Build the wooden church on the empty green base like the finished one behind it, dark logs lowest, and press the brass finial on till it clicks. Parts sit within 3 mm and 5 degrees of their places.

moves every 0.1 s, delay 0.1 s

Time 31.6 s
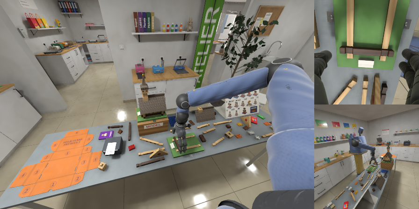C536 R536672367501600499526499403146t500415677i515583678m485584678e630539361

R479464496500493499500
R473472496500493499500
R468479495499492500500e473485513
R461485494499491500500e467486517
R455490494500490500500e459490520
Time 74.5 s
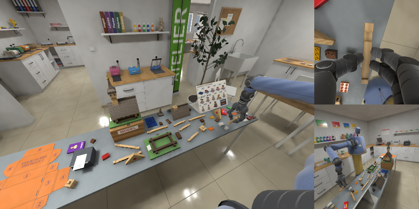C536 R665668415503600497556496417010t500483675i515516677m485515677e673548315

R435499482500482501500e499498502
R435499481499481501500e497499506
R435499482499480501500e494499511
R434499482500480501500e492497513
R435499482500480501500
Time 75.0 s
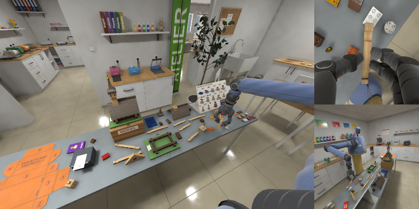C536 R632668406504600498580496440010t500483675i515516677m485515677e673547316

R435498481499479501500
R435499481499478501500
R435500482500478501500e483495525
R435499482500479501500e480493528
R435498482499480501500e475493532
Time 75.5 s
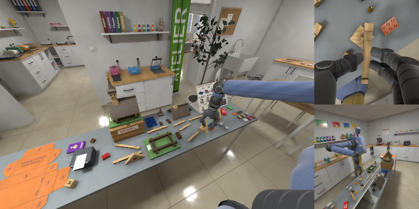C536 R598668397504600500597496474010t500483675i515516677m485515677e666544326

R435499481499480500500e472496534
R435499482500480500500e470496534
R435498482500481501500e466496535
R436498482499483501500e462496536
R435498482499484500500e457497538
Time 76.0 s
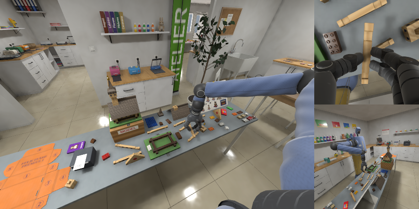C536 R565668388504600501599496511010t500483675i515516677m485515677e650541345

R435499481500485500500e454499537
R438499483500487500500e455499534
R445500484500490501500e456500529
R460505488500493501500
R476508492500495501500
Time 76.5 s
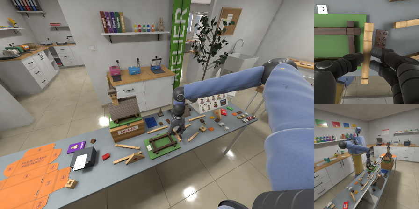C536 R533669379505600502594495535010t500483675i515516677m485515677e626539364

R490506496
hold
hold
hold
hold
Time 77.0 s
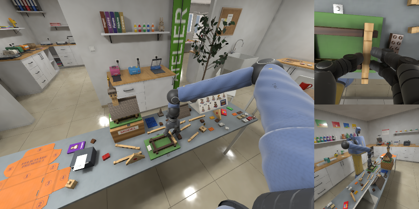C536 R526671378504600502592496539010t500483675i515516677m485515677e620541368

hold
R500500499
hold
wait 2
R499503500
R499507500501499499500
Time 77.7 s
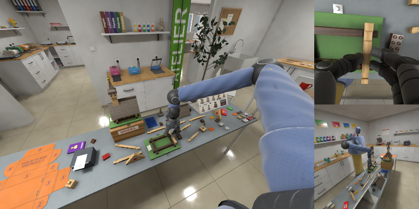C536 R526672378504600502592496539010t500483675i515516677m485515677e620541368

R499509500
R498508500501500500500
R499507499
R499505498
R499503499
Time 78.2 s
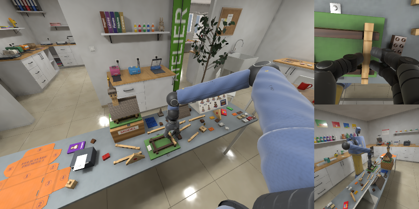C536 R526676378504600503592495539010t500483675i515516677m485515677e619544369

R499500499
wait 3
Rt500519491i500484493m500484493
Rt500507497i500494498m500494498
Rt500499500i500501500m500501500
Rt500498500i500502500m500502500
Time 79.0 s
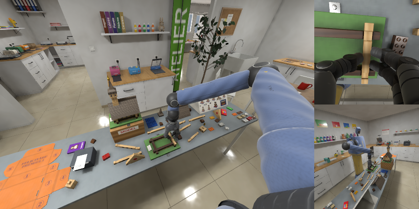C536 R526677378504600503592495539011t500483676i515516677m485516677e619545369

Rt500497500i500503500m500503500
Rt500497500i500504500m500504500
Rt500495500i500505500m500505500
Rt500497500
hold
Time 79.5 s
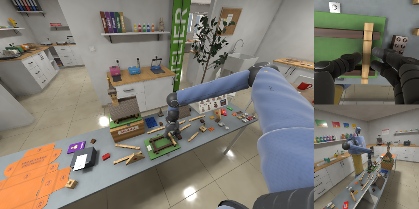C536 R526677378504600503592495539021t500478676i515521678m485520678e619545369

Rt500499500
R500497499m500501500
R500488499t500499501
R501479499500502500500t500498500i500502500m500502500
R510476501500508500500t500499500
R522480503500515500500t500499500e523490485
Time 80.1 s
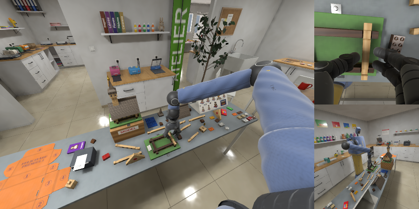C536 R527673378504600503592495539026t500475676i515523678m485523678e620543368

R535488505500525501500e535496477
R543495507500533501500e540503473
R545500507499536501500e539508472
R543501507499537500500e537508473
R541501507500537500500e534508473
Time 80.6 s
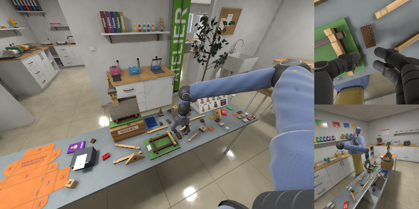C536 R545667381503600501600497492028t500474676i515525678m485525678e637540356

R542500507500537499500e532507473
R545501506499536499500e532508471
R545502507499533499500e529508472
R535506505500524499500e521507479
R522509503500515499500
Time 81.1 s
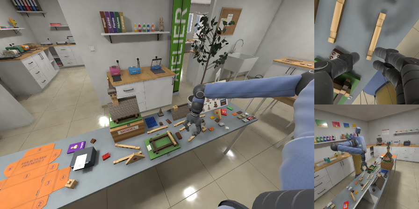C536 R568669385502600497574496433028t500474676i515525678m485525678e654544342

R509507501500507499500
hold
hold
hold
hold
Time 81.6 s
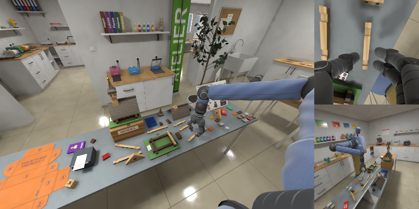C536 R574672386503600496564495423028t500474676i515525678m485525678e657546339

hold
R501506500
R502514500500501500500
R502523499
R501527499t500503500i500497500m500497500
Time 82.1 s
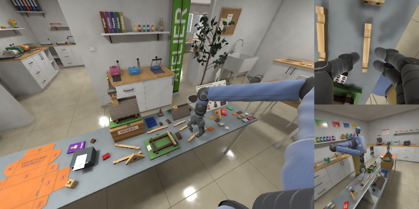C536 R574676387503600496563495423028t500474676i515525678m485525678e656547339

R500523499t500504500i500496500m500496500
R500516498t500504500i500496500m500496500
R499507498t500504500i500496500m500496500
R499501498501500500500t500504500i500496500m500496500
R499498499t500504500i500496500m500496500
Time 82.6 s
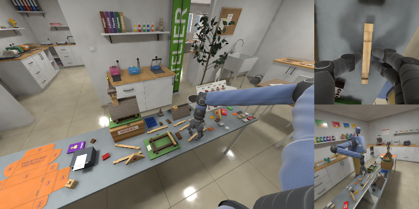C536 R575686386503600496563495423018t500479676i515520678m485520678e655552341

Rt500504500i500496500m500496500
Rt500499500i500496500m500496500
Rt500505498i500497499m500497499
Rt500515493i500489495m500489495
Rt500526488i500483492m500482492
R499497499t500527486i500480491m500480491
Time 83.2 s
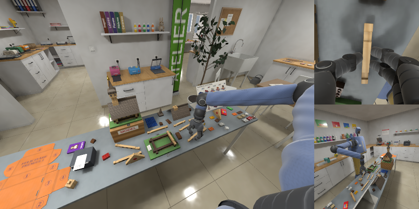C536 R575686386503600497563496423013t500481676i515516678m485516678e655552341

R499488499t500526487e502494498
R499477499e502490497
R496469498500498500500e503489496
R491467497500495500500e501489498
R480471493500491500500e495488505
